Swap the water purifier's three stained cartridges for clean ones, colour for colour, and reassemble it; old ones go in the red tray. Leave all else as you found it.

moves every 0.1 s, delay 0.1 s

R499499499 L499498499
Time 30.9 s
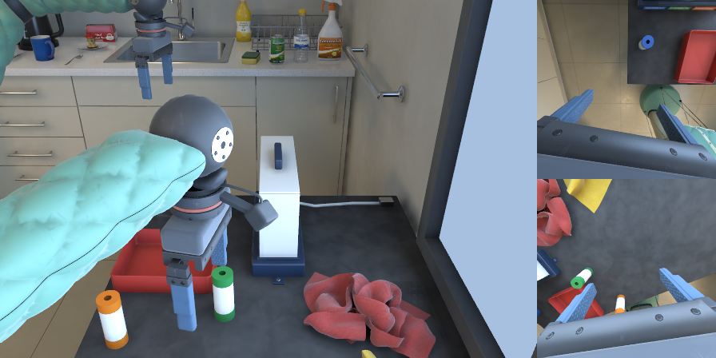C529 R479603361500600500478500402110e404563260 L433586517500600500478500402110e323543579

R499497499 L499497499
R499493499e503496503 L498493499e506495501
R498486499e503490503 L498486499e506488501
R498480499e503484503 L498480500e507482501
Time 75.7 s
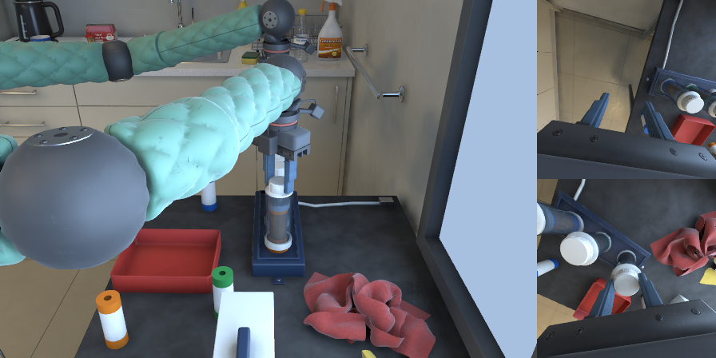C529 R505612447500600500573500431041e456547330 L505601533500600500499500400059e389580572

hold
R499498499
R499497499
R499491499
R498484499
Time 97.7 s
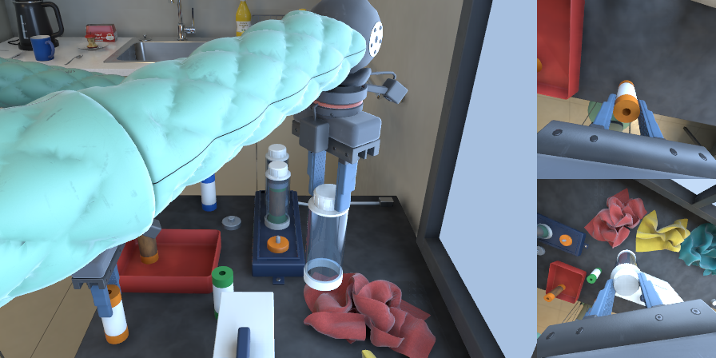C529 R520581382500600500559500420041e440533283 L434637392500600500500500400037e431592516

L527476523e495483521
L535479530e492483525
L539481532e490488526
L540484533e490489524
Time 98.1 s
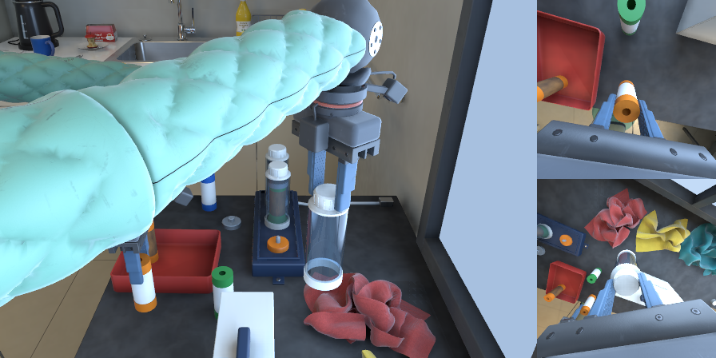C529 R520581382500600500559500420041e440533283 L447627402500600500500500400037e429585524

L542488535e490490522
L543491535e491492518
L542493535e492496514
L542493535e493494513
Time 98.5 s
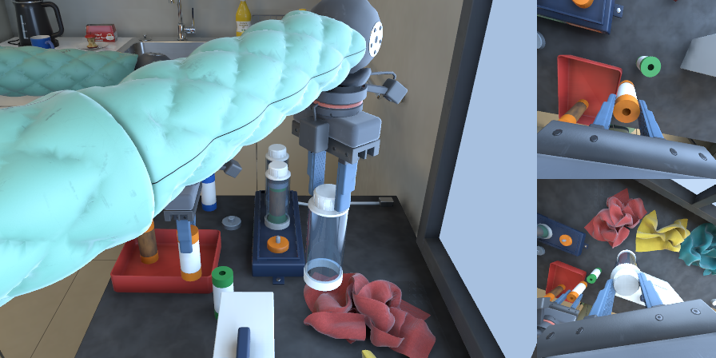C529 R520581382500600500559500419041e440533283 L466623417500600500500500400037e425580534

L541494534
L542494534
L543495535
L541495534
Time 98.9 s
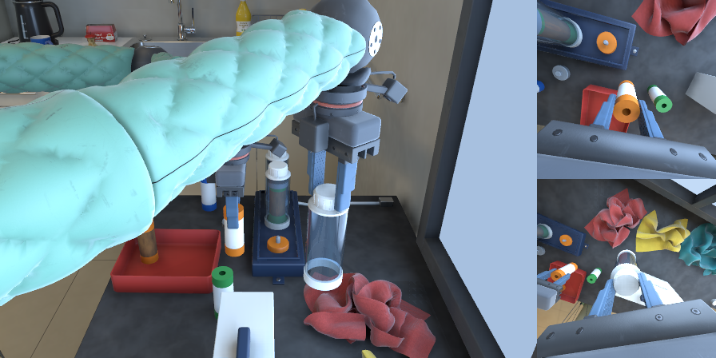C529 R520581382500600500559500420041e440533283 L486621432500600500500500400037e421577540

L539496532e501497499
L535498528e502496498
L525500521
L513501512
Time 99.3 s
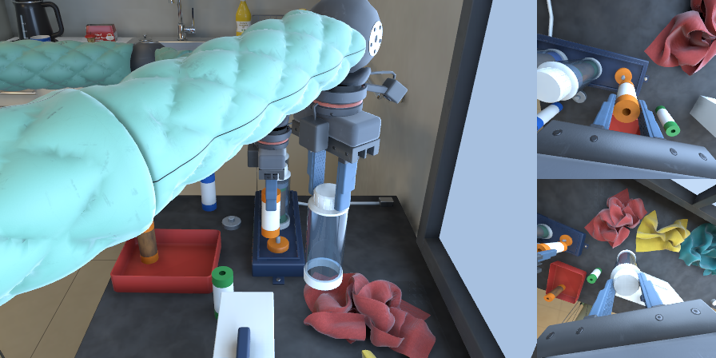C529 R520581382500600500559500420041e440533283 L502621445500600500500500400037e420574542

L506500505
hold
hold
hold
hold
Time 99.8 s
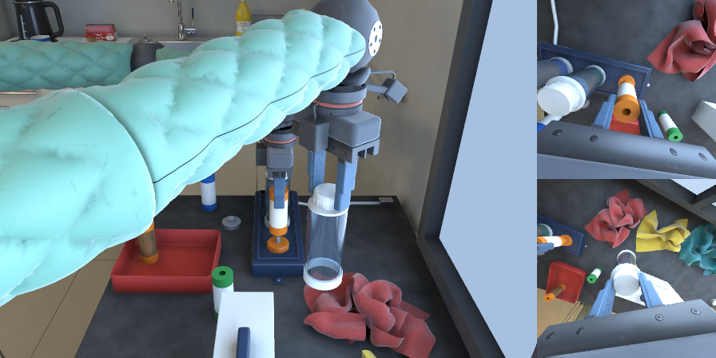C529 R520581382500600500559500420041e440533283 L505621447500600500500500400037e420574542

L499503500
L498508500499500500500
L498512500
L499512501
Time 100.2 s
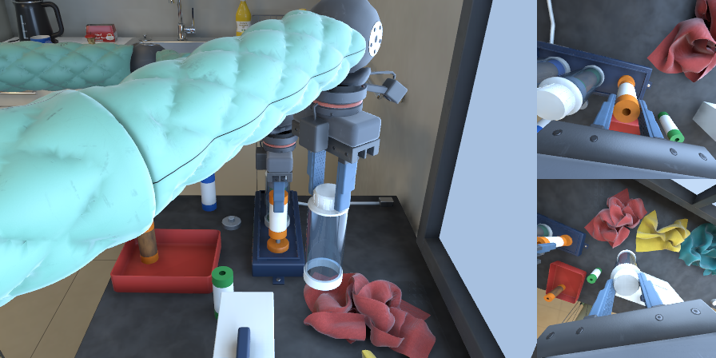C529 R520581382500600500559500420041e440533283 L505624447500600499500499400037e420575542

L499511500
L499508500
L499504500
hold
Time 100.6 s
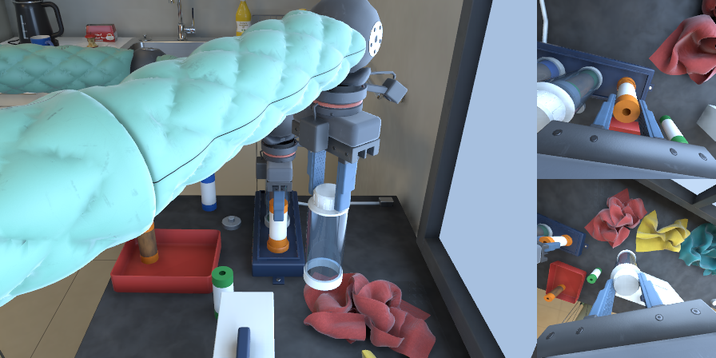C529 R520581382500600500559500420041e440533283 L505629447500600499500499400037e420578542

hold
hold
L499501500500500501515
hold
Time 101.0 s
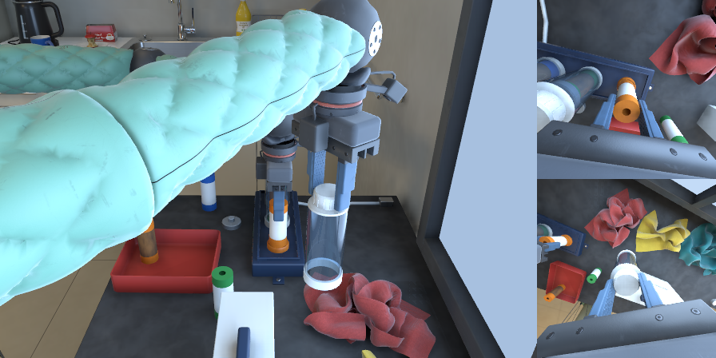C529 R520581382500600500559500420041e440533283 L505629447500600500500500400037e420578542

hold
hold
hold
hold
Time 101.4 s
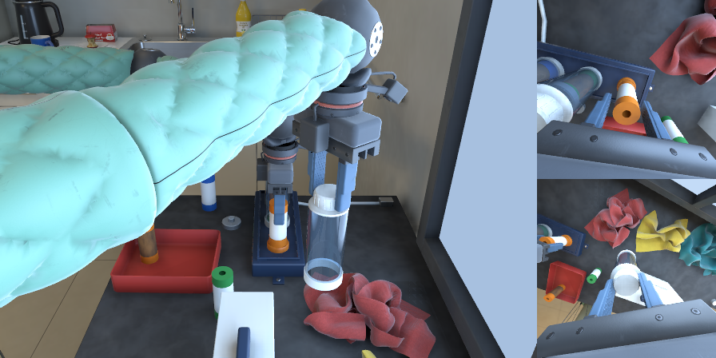C529 R520581382500600500559500420041e440533283 L505630447499600500500500400052e420579541

L498494500
L499488500
L499479500
L499468500e505486496
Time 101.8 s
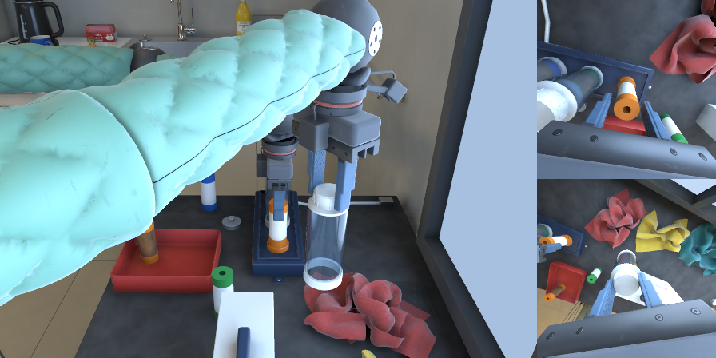C529 R520581382500600500559500420041e440533283 L505626447499600500500500400052e420578541

L498462501
L497462502
L494469507
L488478514
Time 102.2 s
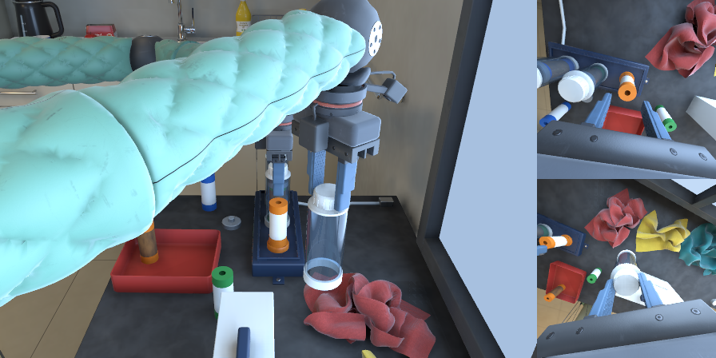C529 R520581382500600500559500420041e440533283 L504611448500600500500500400052e421571542

L480489522500500500504
L474498531
L471509535500500500506e475507528
L472521533e474510527
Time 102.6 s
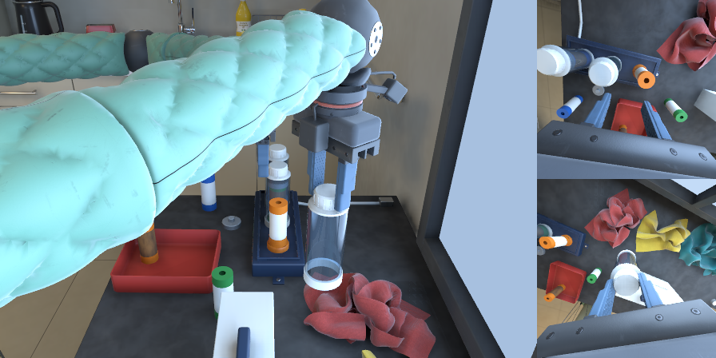C529 R520581382500600500559500420041e440533283 L497607456500600500500500400053e414569551

L475532528
L479539523
L481543521
L482546520
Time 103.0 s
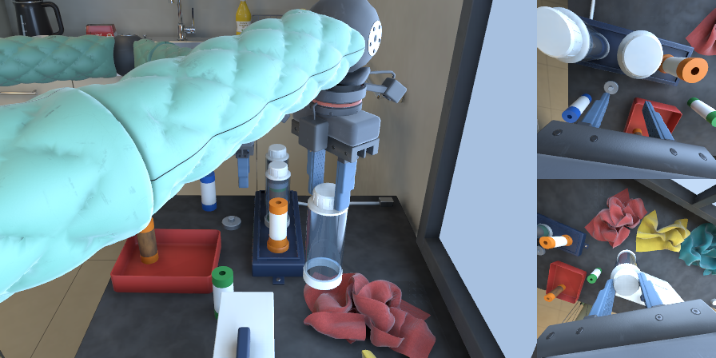C529 R520581382500600500559500419041e440533283 L486623471500600499500499400058e401574563

L483545518500500500504e483519510
L485542516e486515508
L489532512
L491522508
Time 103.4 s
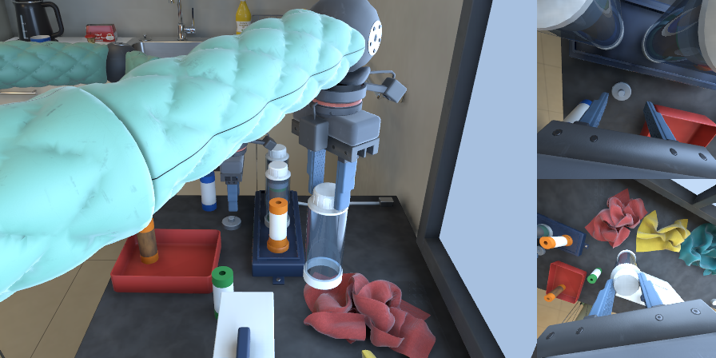C529 R520581383500600500559500420041e440533283 L479643479500600499500499400062e392581570

L496510503
L498503501
hold
hold
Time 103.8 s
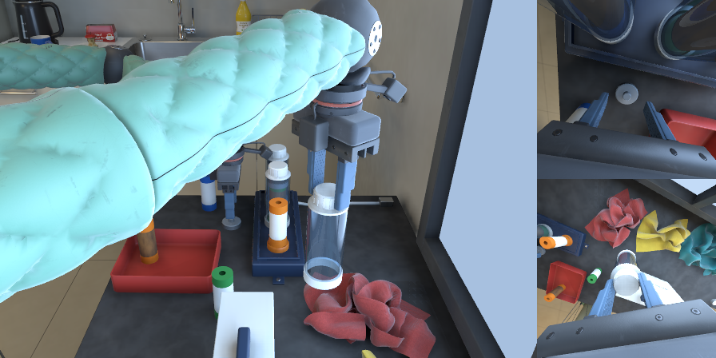C529 R520581383500600500559500420041e440533283 L477648480500600499500499400062e389584571

hold
hold
L499498498
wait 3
L499503499
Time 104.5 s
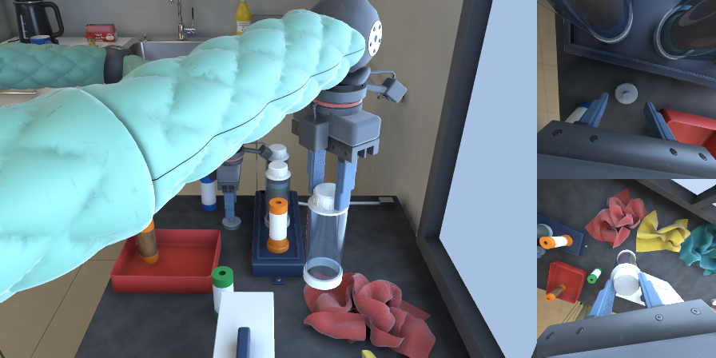C529 R520581383500600500559500420041e440533283 L477648480500600499500499400062e389584571

L500509499
L500516499
L499520499
L499517499
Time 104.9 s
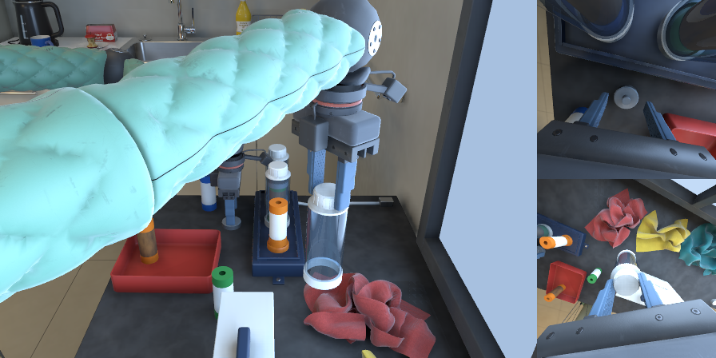C529 R520581383500600500559500420041e440533283 L478653480499600499500499400062e389586571

L499511499
L499506499
L499501499
hold
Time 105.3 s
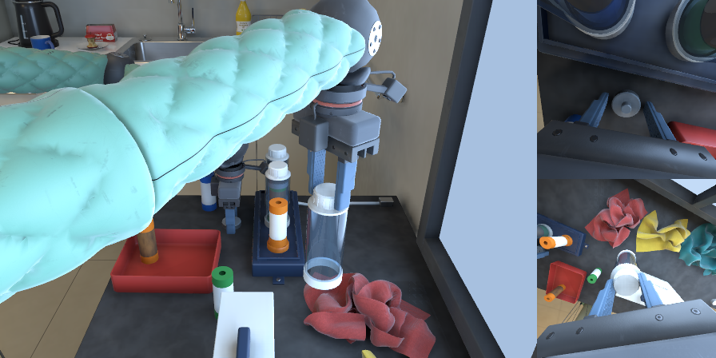C529 R520581383500600500559500420041e440533283 L478658480500600499500499400062e389589570

L499498499501500500460
L499498499501500500460
L499498499500500499460
L499498499500500499460
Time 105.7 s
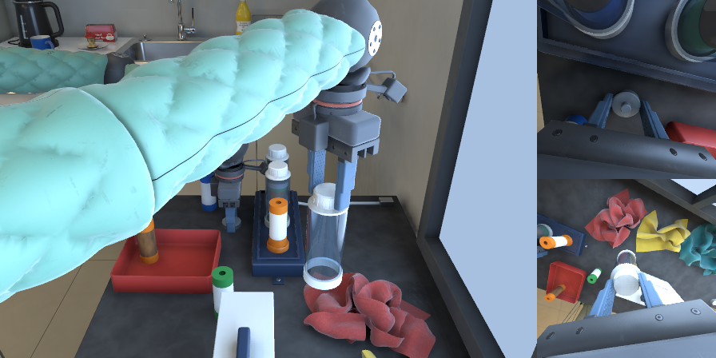C529 R520581383500600500559500420041e440533283 L478658480500600500500500400046e389589570

L499497499500500500490
L499492499500500500490
L500485498500500500490
L501475492e511491494
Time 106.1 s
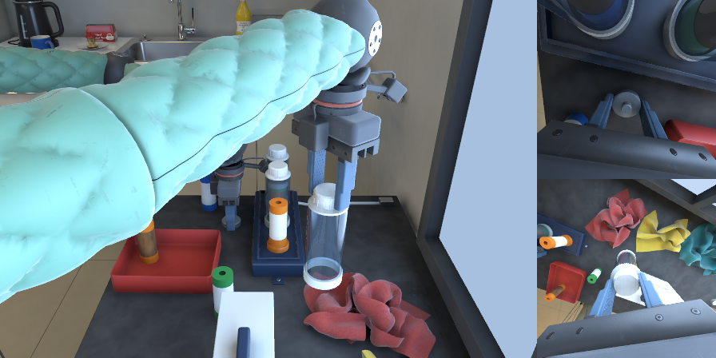C529 R520581383500600500559500420041e440533283 L478656480500600500500500400046e389588570

L502465484
L505460476
L507459471
L509457468
